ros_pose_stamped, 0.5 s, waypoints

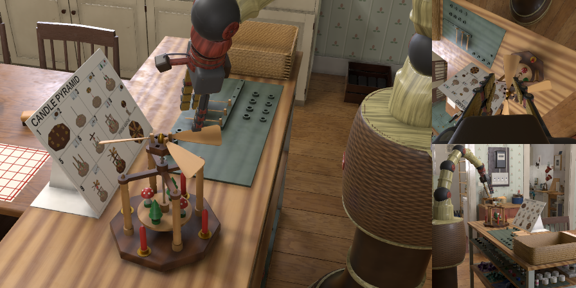R 551 401 339, 23 -34 -91, -43 80 -41, 44. Base. Camera 307 1301 907, 17 -80 -57, -97 -22 2
pose: {position: {x: 0.5513, y: 0.4006, z: 0.3388}, orientation: {x: -0.242, y: 0.947, z: -0.197, w: 0.070}}
gripper: {position: 0.0445}
base: {forward: 0.0000, left: 0.0000, turn_left: 0.000}

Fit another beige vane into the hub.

pose: {position: {x: 0.5642, y: 0.3011, z: 0.3328}, orientation: {x: 0.028, y: 0.978, z: -0.207, w: 0.013}}
base: {forward: 0.0001, left: -0.0002, turn_left: 0.000}
